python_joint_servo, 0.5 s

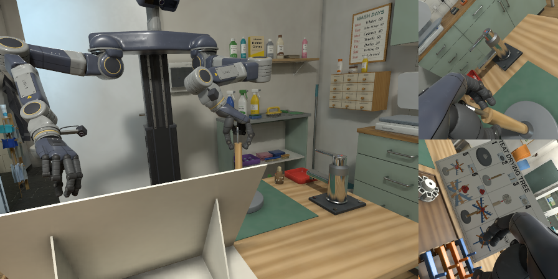R joints 68 95 -128 91 29 1 45, 545 -335 165, 34 -9 -94, 78 59 22, 46, tips 15 17 124, 24 77 125, 6 77 125, -10 40 66, -21 39 60. L joints 19 81 -95 83 57 -112 139, 507 156 203, 1 0 -100, -21 -98 0, 29, tips 15 -25 124, 24 -69 125, 6 -69 125, -10 -40 66, -21 -39 59. Torso joints 711. Base. Camera 1178 -178 402, -92 32 -23, 34 94 -5
right.servo_j([1.186, 1.654, -2.235, 1.592, 0.512, 0.015, 0.786])
right.gripper.move(0.046)
right.move_thumb(0.015, 0.017, 0.124)
right.move_index(0.024, 0.077, 0.125)
right.move_middle(0.006, 0.077, 0.125)
right.move_ring(-0.010, 0.040, 0.066)
right.move_little(-0.021, 0.039, 0.060)
left.servo_j([0.340, 1.407, -1.666, 1.451, 1.002, -1.962, 2.428])
left.gripper.move(0.029)
left.move_thumb(0.015, -0.025, 0.124)
left.move_index(0.024, -0.069, 0.125)
left.move_middle(0.006, -0.069, 0.125)
left.move_ring(-0.010, -0.040, 0.066)
left.move_little(-0.021, -0.039, 0.059)
torso.move(0.711)
base.move(0.000, 0.000, 0.000)

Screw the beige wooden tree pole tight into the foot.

right.servo_j([1.186, 1.654, -2.236, 1.591, 0.512, 0.016, 0.787])
right.move_thumb(0.015, 0.016, 0.124)
left.servo_j([0.337, 1.405, -1.664, 1.445, 1.004, -1.965, 2.423])
left.gripper.move(0.020)
left.move_thumb(0.015, -0.030, 0.124)
left.move_index(0.024, -0.064, 0.125)
left.move_middle(0.006, -0.064, 0.125)
